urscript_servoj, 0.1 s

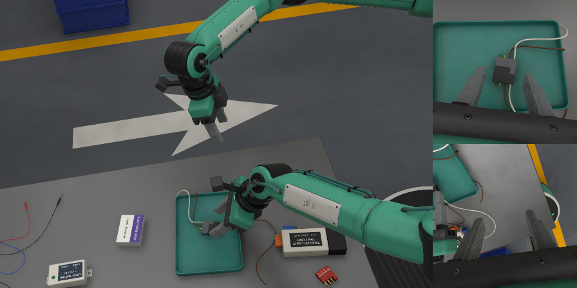R joints 97 24 -96 63 -69 98 -117, 699 -157 974, -24 11 -96, -39 -92 0, 56. L joints 98 16 -117 82 68 -42 58, 754 8 850, 54 -23 -81, -40 -92 0, 52. Torso joints 564. Camera 846 628 1843, -11 -64 -76, -97 25 -7
servoj([1.7017, 0.4159, -1.6679, 1.0920, -1.2087, 1.7072, -2.0477]) # right
rq_move(125) # right
servoj([1.7018, 0.2878, -2.0426, 1.4305, 1.1928, -0.7292, 1.0132]) # left
rq_move(135) # left
set_torso([0.564])

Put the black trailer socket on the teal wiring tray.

servoj([1.7017, 0.4153, -1.6679, 1.0903, -1.2089, 1.7076, -2.0486]) # right
servoj([1.7460, 0.2989, -2.0197, 1.4485, 1.2493, -0.7632, 0.9755]) # left
